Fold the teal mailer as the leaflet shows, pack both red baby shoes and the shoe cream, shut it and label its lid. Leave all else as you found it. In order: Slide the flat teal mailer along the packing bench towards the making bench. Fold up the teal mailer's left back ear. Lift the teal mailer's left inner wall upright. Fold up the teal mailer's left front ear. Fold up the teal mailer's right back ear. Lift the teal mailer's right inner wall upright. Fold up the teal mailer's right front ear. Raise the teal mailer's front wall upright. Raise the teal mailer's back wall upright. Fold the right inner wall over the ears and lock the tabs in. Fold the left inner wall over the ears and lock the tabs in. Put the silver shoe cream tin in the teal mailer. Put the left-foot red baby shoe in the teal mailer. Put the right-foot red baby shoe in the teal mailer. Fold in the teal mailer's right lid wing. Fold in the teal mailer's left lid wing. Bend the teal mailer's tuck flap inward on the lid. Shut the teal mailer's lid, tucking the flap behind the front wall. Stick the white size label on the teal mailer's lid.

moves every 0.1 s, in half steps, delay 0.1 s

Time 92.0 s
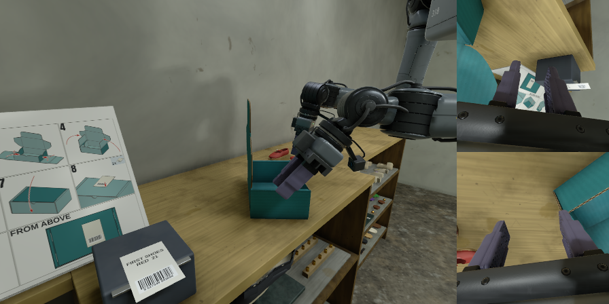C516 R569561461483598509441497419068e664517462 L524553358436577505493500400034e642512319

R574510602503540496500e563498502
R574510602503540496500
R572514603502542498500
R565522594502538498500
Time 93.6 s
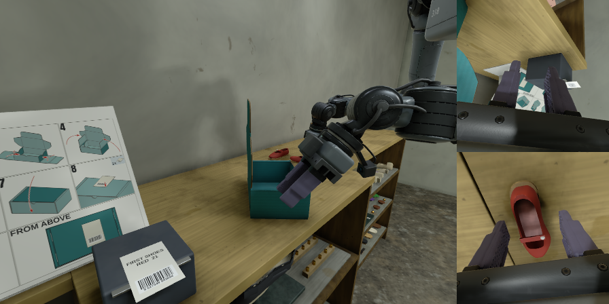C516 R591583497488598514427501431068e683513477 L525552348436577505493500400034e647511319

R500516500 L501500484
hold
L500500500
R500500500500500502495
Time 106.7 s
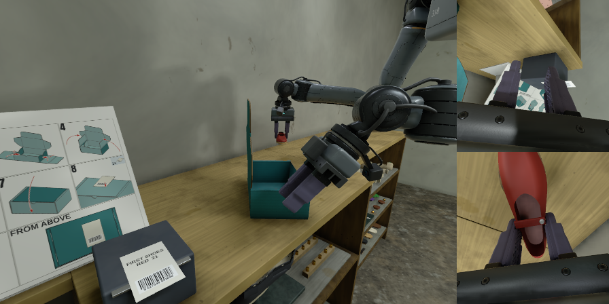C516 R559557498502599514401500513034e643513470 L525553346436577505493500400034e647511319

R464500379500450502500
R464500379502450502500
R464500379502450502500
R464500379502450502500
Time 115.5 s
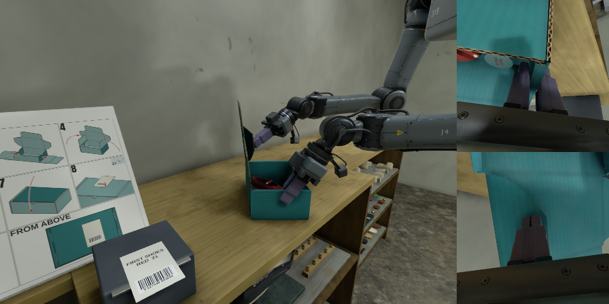C516 R516547431422550462544500410001e645514467 L534573386446584503494500400015e629516326

R503500505 L504508501500502498519
R559498521 L502500502
R595502545 L499496504
R598502562
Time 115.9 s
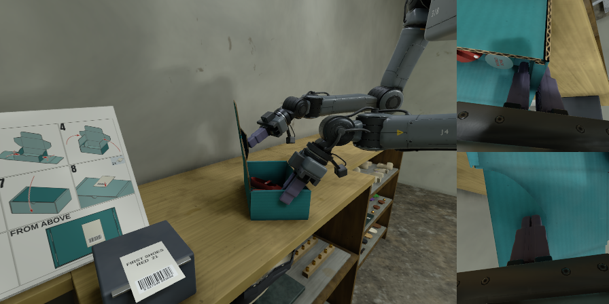C516 R521546434422550462544500410001e655516470 L534573386447585503494500400015e628516327

R577504555501504496533 L500480500
R549514530501510486500 L507452497500500500500
R533522510503518476500 L502432490502504502500
R529526506506526471500 L489426482506514509500
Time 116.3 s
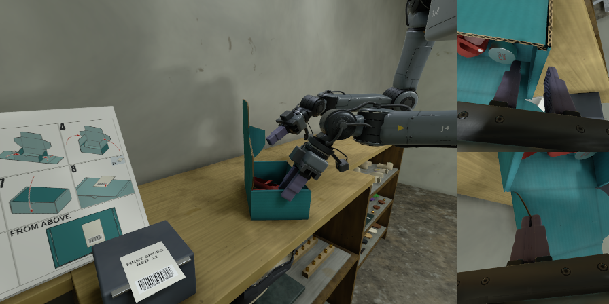C516 R536548443424556467538498408001e666516472 L535565386447585504493500400034e627515323

R527528505506530469500 L481440472509522518466
R520526504505528473500 L470462464510528522500e586492500
R509522508505524476500 L463476460510530524500e565490492
R498524510506526477500 L460478456510532531500e526484458
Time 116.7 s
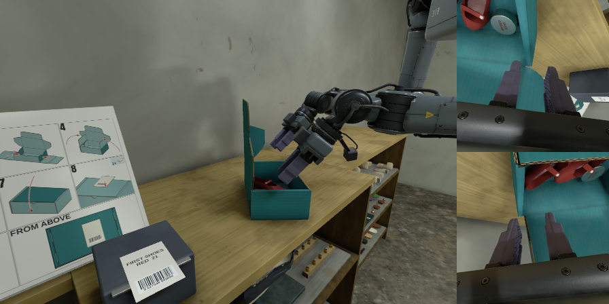C516 R541553444432571483520495402034e667517468 L531554380439578517478504403034e638514321

R487530506509532473500 L453474450512536535500e499478433
R483544505506528477500 L446474451514536535500
R484558507505520485500 L439476458512532533500
R493562505503510493500 L438484474508522522500
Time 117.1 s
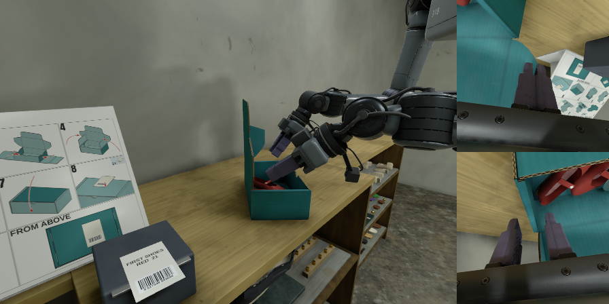C516 R539561445444583499498498400034e658516467 L520549370429559539453503412000e640510309

R498554502502504498476 L437492490
R500536502 L455498500
L484500501500500502500
R502502498
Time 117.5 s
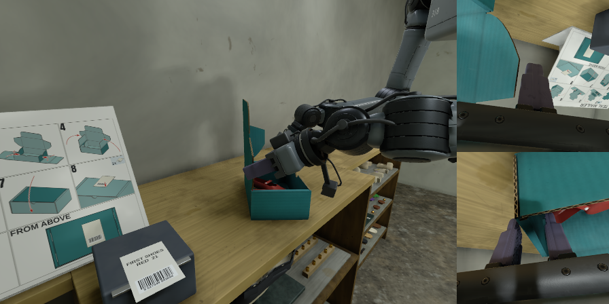C516 R538572446447585504493500400034e654516467 L507546367428550549444501417000e629509305

hold
hold
hold
L500502512
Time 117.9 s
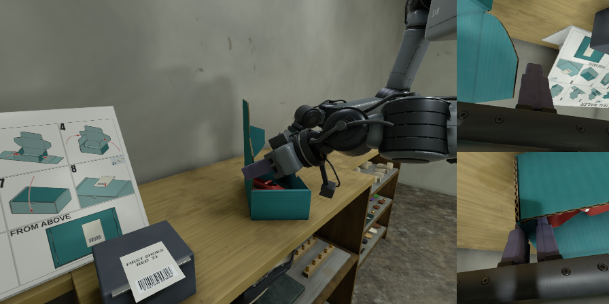C516 R538572446447585504493500400015e654516467 L508546366428550548444500417000e629509305

L501502527
L505500527
L509498516
R502504498 L517500509
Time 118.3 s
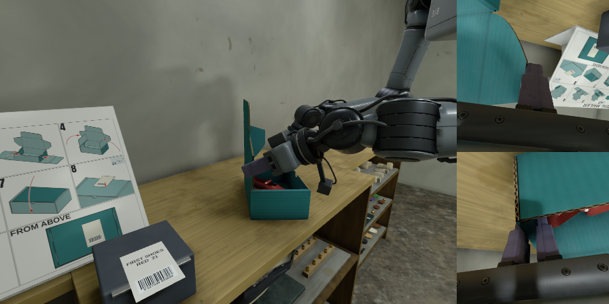C516 R538572446447585504493500400015e654516467 L508546371428550548444500417000e629510307

R504512499 L527500507
R506514499 L540500514
L549500520
R507514497 L550502534
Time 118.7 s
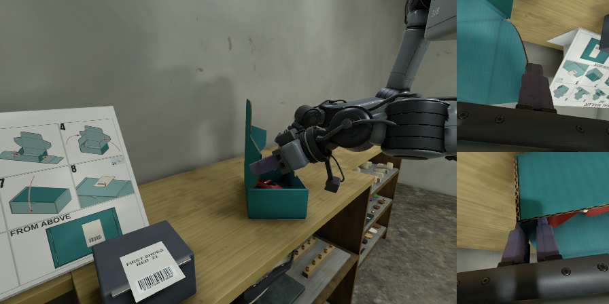C516 R538572446447585504493500400015e655516467 L515546373428550548445500417000e636509307

L546500546
L543498551
L539500552
L521500559
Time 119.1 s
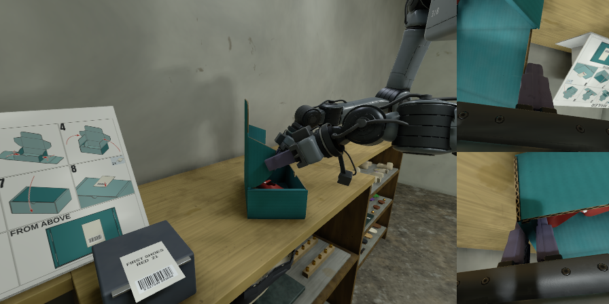C516 R538572446447584504493500400015e655516467 L524546382428550548444500417000e643510313

L503500568
L483498568
L466500561
L449500551
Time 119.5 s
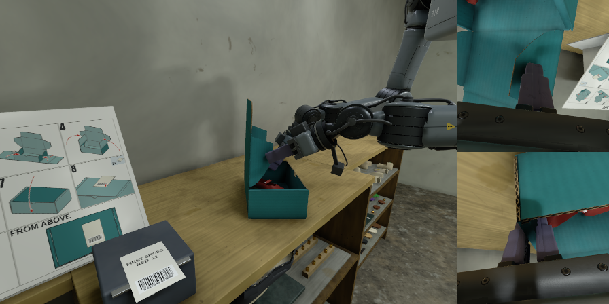C516 R538572446447584504493500400015e655516467 L524546395428550548444500417000e641513321

L441500542
L448500529
L467500514
L512500488
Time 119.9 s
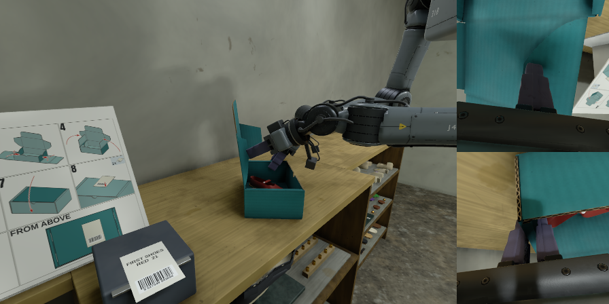C516 R538572447447584504492500400015e654516467 L512546405428550548444500417000e627516330

L564500463
L591504438
L588500423500500500540
L566480454486512510540
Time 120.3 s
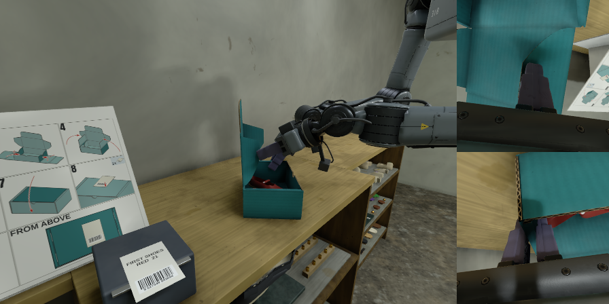C516 R538572446447585504493500400015e654516467 L523546398428550548444500417000e639514323

L538452503466528526540
L517426538449544541540e477494469
L511410551437554551540e451498470
L491402555432556556540
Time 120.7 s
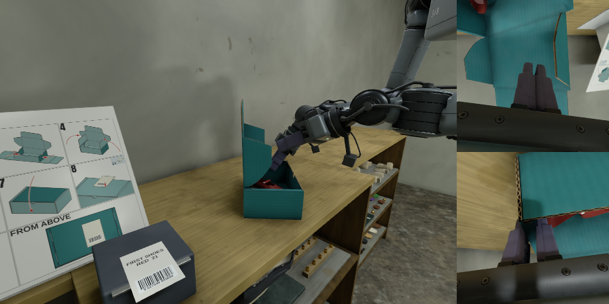C516 R538572446447585504493500400015e655516467 L533534397429548552430463439019e640510310

L465402556432554558534
L456416551444546550500
L462436540458536539500
L477464522473522523500
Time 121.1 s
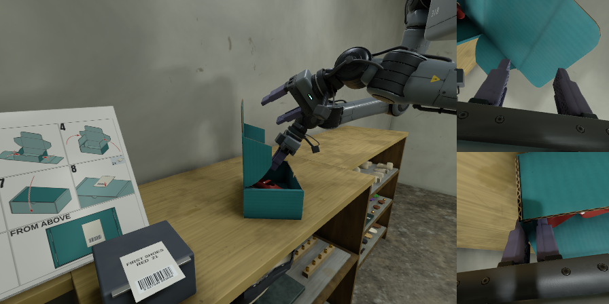C516 R538572446447585504493500400015e655516467 L526514409431545557442419493060e616510309

L491486506
hold
hold
hold
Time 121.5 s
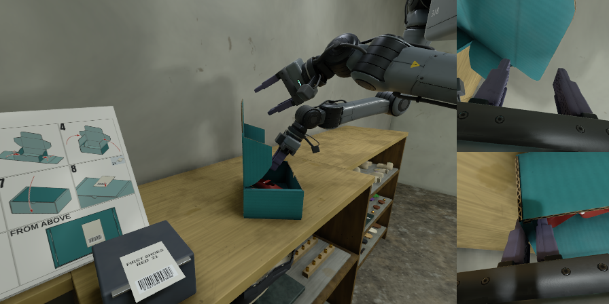C516 R538572446447585504493500400015e655516467 L524510411432545557447415503060e613509309

hold
L502502498
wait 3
R506514503 L502500502500502500500 B500500501
R509514508500502498500 L502500509 B500500504
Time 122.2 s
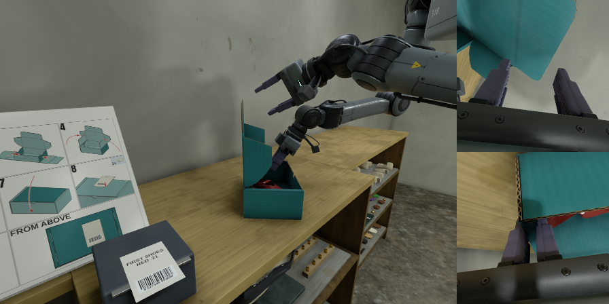C516 R538572446447585504493500400015e655516467 L524511411432545558447415503060e613509308

R511514514 L501500515500504500500 B500500508
R513514519500504498500 L504500519 B500500511
R516514524500506498500 L505502526500506500500 B500500514
R516514528500506500500 L505502532500508500500 B500500516
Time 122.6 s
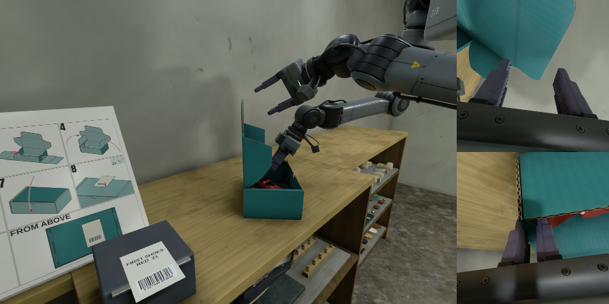C516 R538572446447585504493500400015e654516468 L524511411432545558447415503060e614510310

R520514531500508500500 L505500532500508500500 B500500518
R521514534500508498500 L508500535500508500500 B500500520
R522514535500508498500 L507500537500508500500 B500500521
R522514535501508498500 L506502539500508500500 B500500521
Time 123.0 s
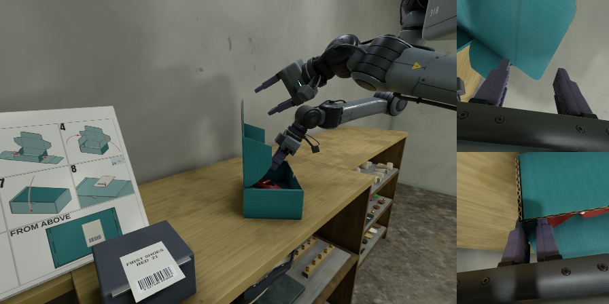C516 R538572446447585504493500400015e654516470 L524510411432545558447415503060e616511311

R521514535501508498500 L506502537500508500500 B500500521
R519514533501508498500 L506500535501508498500 B500500520
R518514529501508498500 L506500532501508498500 B500500519
R516514527500506500500 L505500527500506500500 B500500516
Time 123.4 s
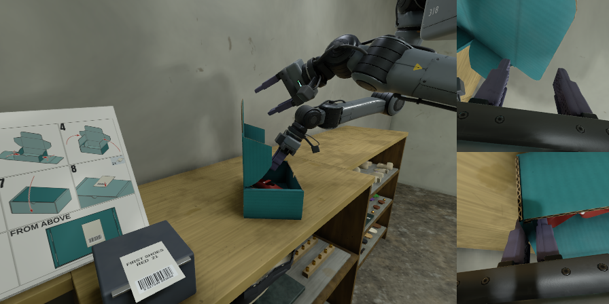C516 R538572446447585504493500400015e653516472 L524511411432545558447415503060e618512313

R513514522498504499500 L504502523500506500500 B500500513
R513514518498504499500 L502500518500504500500 B500500510
R509514510 L502500511 B500500507
R507514505 B500500504
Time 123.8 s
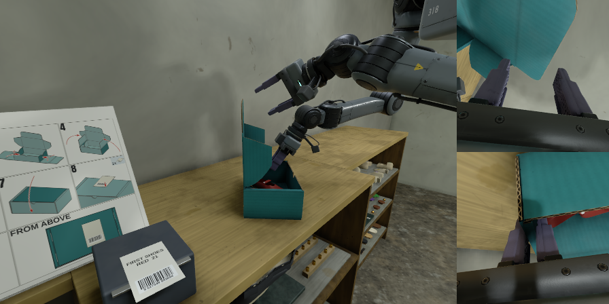C516 R538572446447584503493500400015e653516474 L524510410432545558447415503060e619512315

R506514500501500498500
hold
hold
R503500499500500500500 L471514503500502500500
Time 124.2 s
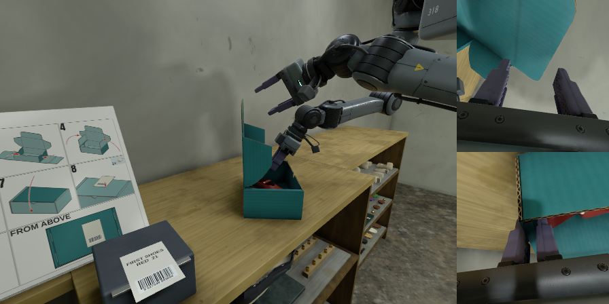C516 R538572446447584504493500400015e652516474 L524510410431545557447415503060e619512315

L441528507500504500500
L430530508500506500500
L436528509
L465518506500502500500
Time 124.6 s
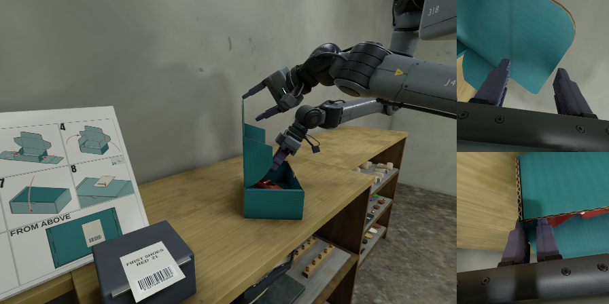C516 R539572446447585503493500400015e653516474 L511516412433545559447415504060e610511319

L497508501499502502460
R500502500 L519508497499500502460
L527512496500500504460
L529522497499500504460
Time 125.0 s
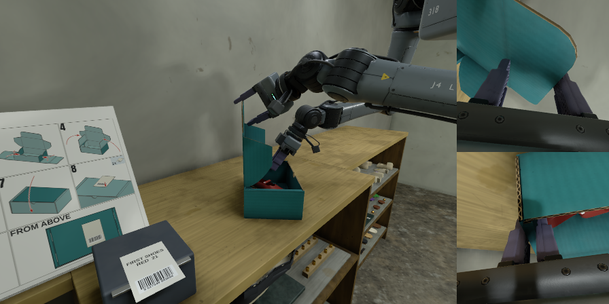C516 R539572446447585504493500400015e653516474 L510518412433544560448415505056e611511318

L532542496497500501460
L532560496497500497470
L522540498500500504500
L513528499502500527500
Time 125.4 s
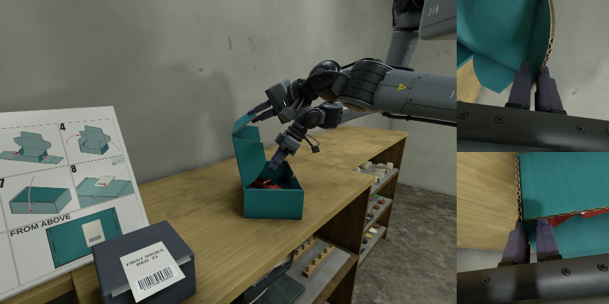C516 R538572446446584504493500400015e652516474 L517522412432541560452413505005e617512315

L513530499504500545500
L509530499504500553500
L504526500505500558500
L500522500505500556500
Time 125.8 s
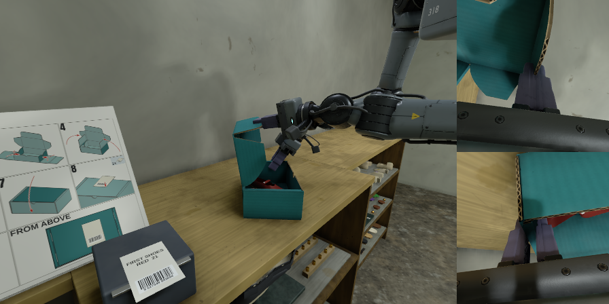C516 R538572446446584504493500400015e652516474 L519527411423516561481402502003e625513314

L498514499504498549500
L496506499502496533500
L498500499501496513540
L496492499500498483540
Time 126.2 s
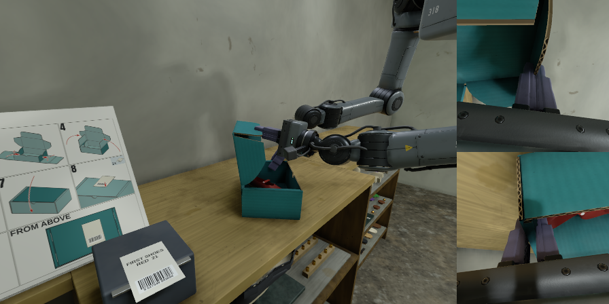C516 R538572446446584504493500400015e652516474 L519531411423487562516401499003e625514318

R502502501500500500515 L503482497497498458540
R503498499 L530476484497502458540e533494461
R502494501 L557478476502508464540e539488447
R502496501 L558462484505514455540
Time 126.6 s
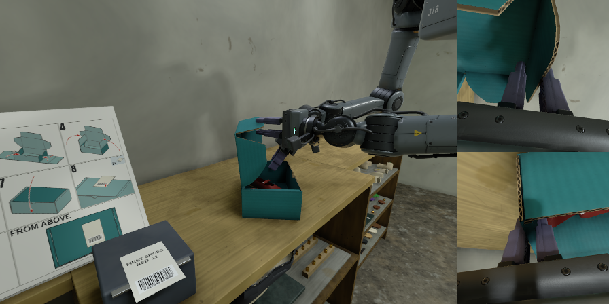C516 R538572446446584504493500400015e653516474 L524526409423508563490401500037e631512309

R500494500 L543444505503518443512
R502482501 L520438521500516442500
R509468499 L501444530498512445500
R512462503501500498500 L490446535496508445500
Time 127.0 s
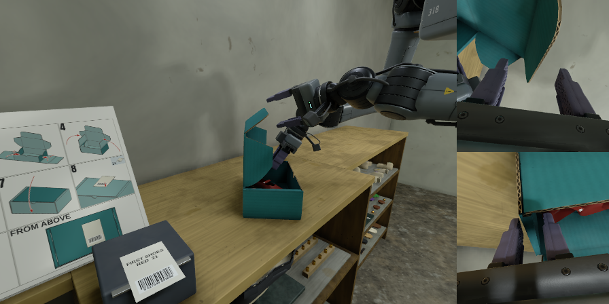C516 R539570446446584503493500400030e653516475 L531516410437532571455411501070e624509303

R513462516498500495500 L483450532494506444500
R513462531497500492500 L477454530492504445500
R514468545496500490500 L465468527492504445500e353430566
R508482566495500485500 L432500520492504445500e361404541
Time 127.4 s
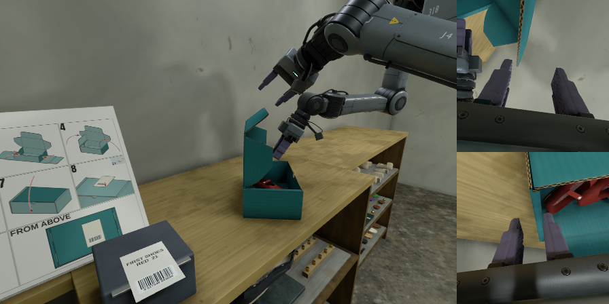C516 R543560451450587502493499400030e658516471 L527504418461558572421440506055e588498316

R498500575493502480500 L416536511492502449500e386398521
R475512563491502475500 L443576503495500464500e444442512
R452518539491502475500 L481604499496500477500
R434520510493502475500 L506610500499500487500
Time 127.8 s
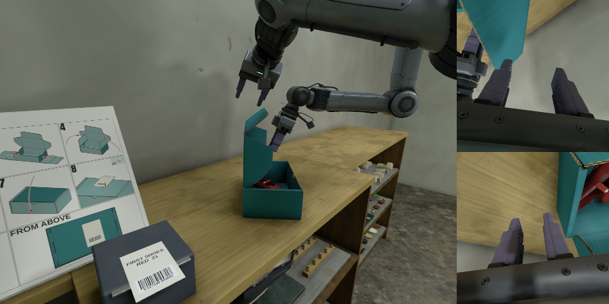C516 R539561465465594497492493401030e645516455 L514516420483571569405469509055e573486320

R421518492492500477540 L520592499499500491500
R418518484493500480540 L534560496
R418518484493502480540 L548532493
R420520485494502478540 L563524493
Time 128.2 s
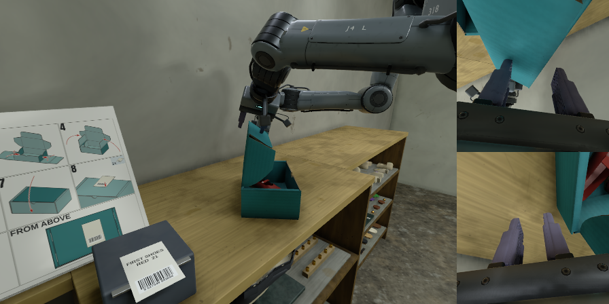C516 R522565463481598491490489401030e618509457 L519531419488572569404475510055e579491319

R424518485495502481540 L569524493
R438514488495500485540 L567534495
R460512493498500488535 L562546495
R484508496 L551554497
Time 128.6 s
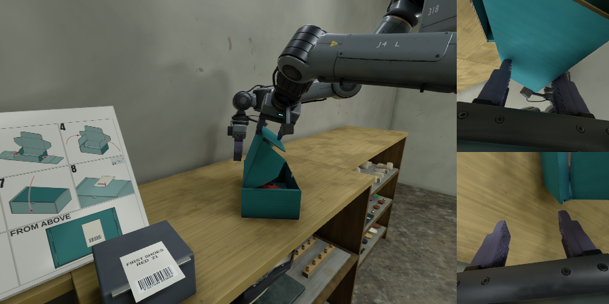C516 R507568460493599487488486402070e600498459 L531536418487572568404474509055e586496314

L538550498
R502502501 L520534497
L507516499
hold
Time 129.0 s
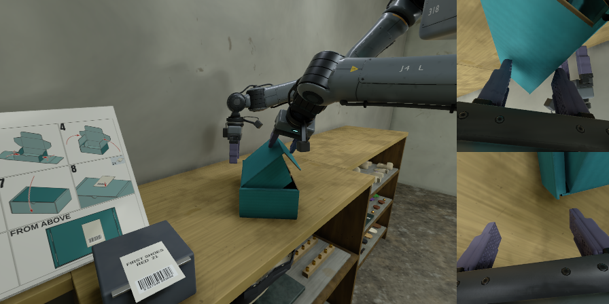C516 R506569460496599487487487402094e595494460 L539546417488572568404474510055e593500311

R500500500498500499500 L502502501
hold
hold
hold
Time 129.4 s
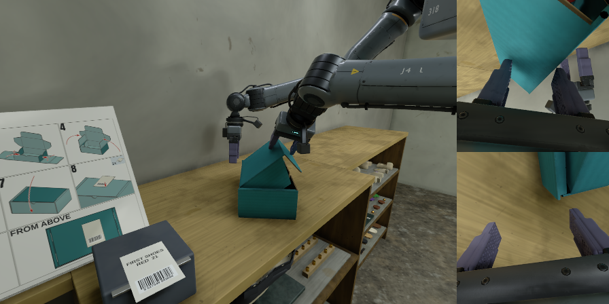C516 R505569460496599486487486402094e595494460 L539546417488572568404474510055e594500311

R496502462
R491506421500502500500
R487508398
R489508399
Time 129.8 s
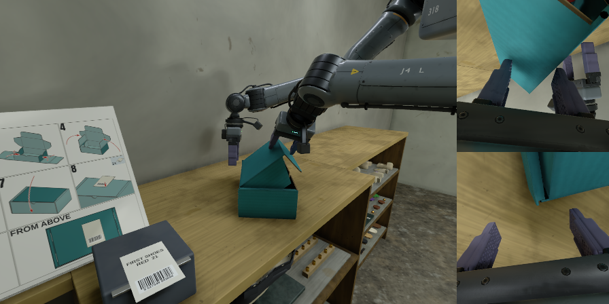C516 R504570451496599486487486402094e594493457 L539546417488572568404474510055e594500311

R499504416502502501500
R513502441 L497500501
R521502470 L492502503500502500500
R514500491 L483502506
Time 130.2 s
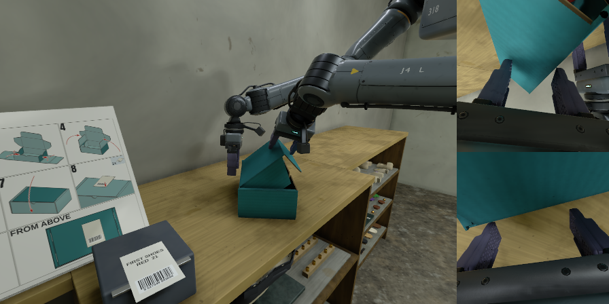C516 R505571432496599487486487402094e594493448 L539546417488572568404474510055e593500312

L483506506500502504500
L488512502501502509500
L496520500502500512500
L498524499501498513500
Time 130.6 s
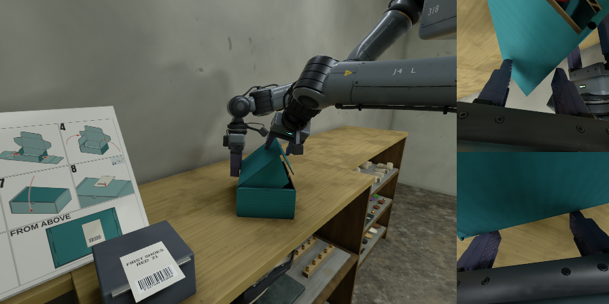C516 R506571432496599487486487402094e595494448 L536547418487571569405471512055e592500312

L503526499501498518500
L505530498502500522500
L511534500503500520500
L513532499502500516500
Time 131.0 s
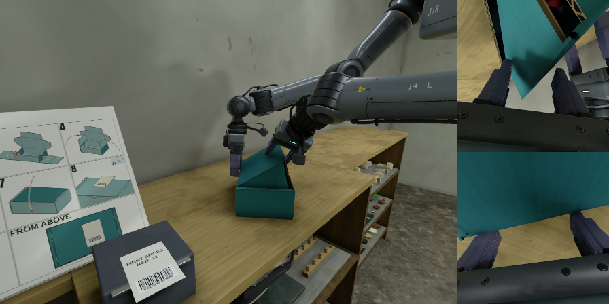C516 R506571432496599487486487402094e595494448 L537554418477568570410458511055e600503309

L520526499500500494500
L527520498497498469500
L527522498495500459500
L524526499496500462500
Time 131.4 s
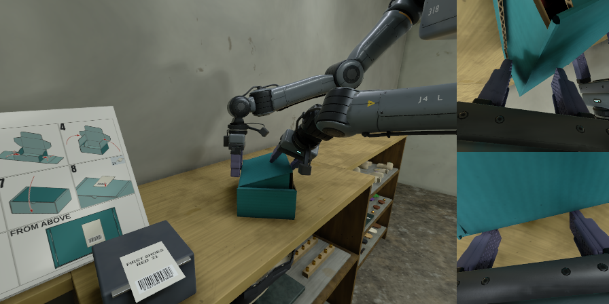C516 R506571432496599487486487402094e595494448 L542559417484570569406468511055e599503311

R502500501 L516524498497500471500
L510524497497500480500
L504522500498500488500
L502516501
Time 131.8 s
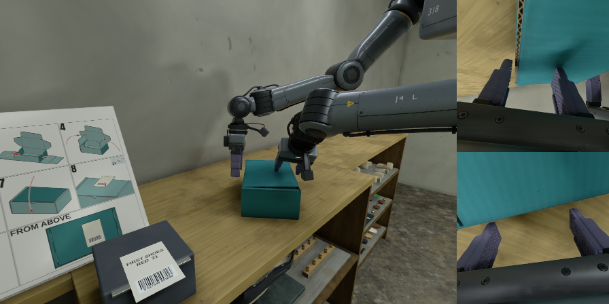C516 R506571432496599487486487402094e596494448 L545565417498574568401487511055e595503316

L502510501
hold
hold
R488496502 L501476496500498511500
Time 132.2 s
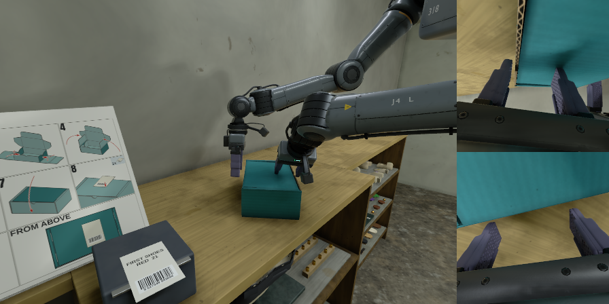C516 R506571432496599487486487402094e596494448 L545565417498573568401487511055e596503316

R479492504 L497448486499496523471
R483480506501500503500 L473450448501492535500
R493472512502498505500 L454474410501490541500
R500466515506498507500 L448492389498490542500
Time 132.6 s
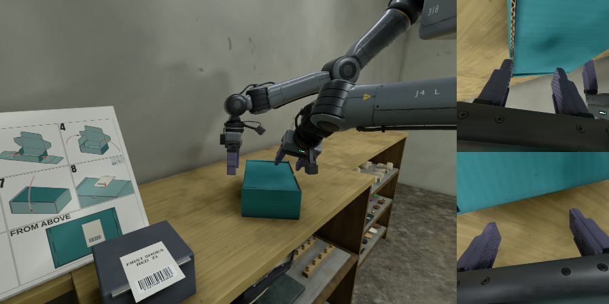C516 R503569433495599488486487402094e593491449 L542557412484572568405471508055e601502306

R499460519508498507500 L444498387497490544500
R501458524507496509500 L442500386497490544500
R510466528507496509500 L446500388496490542500
R519476533509496510500 L446500388494488541500
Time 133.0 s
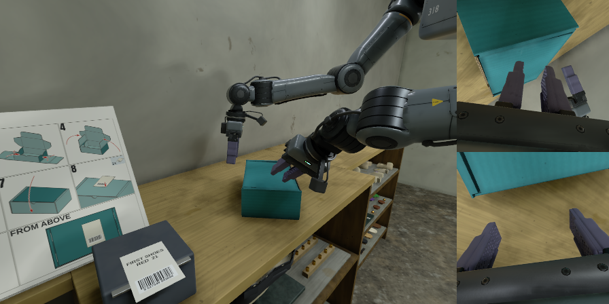C516 R503559438488599493489491401094e601499451 L529556384454562564421439502026e614496285

R524484536507496509500 L444498387493488540500
R530492538508498507500 L449498387491486537500
R530494538508498507500 L447498386491486538500
R531494536508498507500 L448500389489486539500
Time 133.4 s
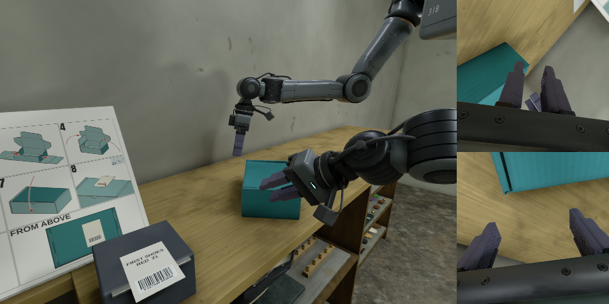C516 R508556445482598498491496400094e608504455 L518556362434550556440420500026e619492279

R531492536507496509500 L447498386487484538500
R530492538507496509500 L449498387488482536500
R530494538508498507500 L449498385488482536500
R528492537508498507500 L447498384486480535500
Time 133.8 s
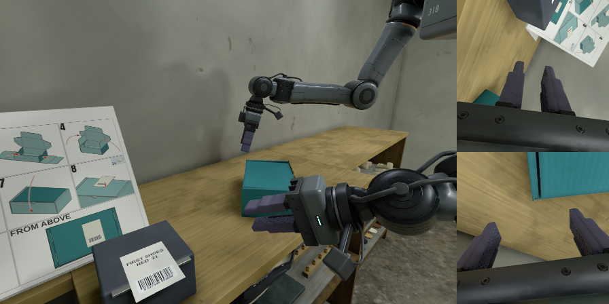C516 R516554454475597503494502400094e621510462 L505555333414530542468405503026e623493279

R528492537508498507500 L445500385484478535500
R530492538508498507500 L434518413487482527500
R530492538508498507500 L424538448491488518500
R524492531506498507500 L431544485496494509500
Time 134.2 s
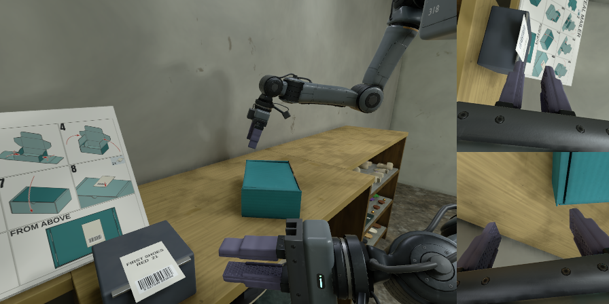C516 R523552462469595509496508400094e630513468 L491558310405513527490401511026e614499291

R517496522505498504500 L447540509
R509498510 L471524512
hold
R501502498500500500500
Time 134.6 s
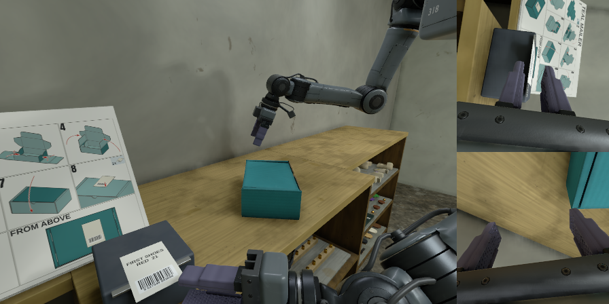C516 R526551467466593511496511401094e633514470 L482564311404510526493401512026e604502301

L500500500
hold
hold
L498500499
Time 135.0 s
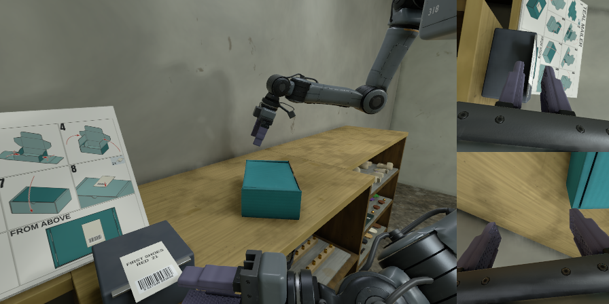C516 R526551467466593511496511401094e634514470 L482565311404511526492401512026e604502301

L497500501
hold
hold
hold
L475502507
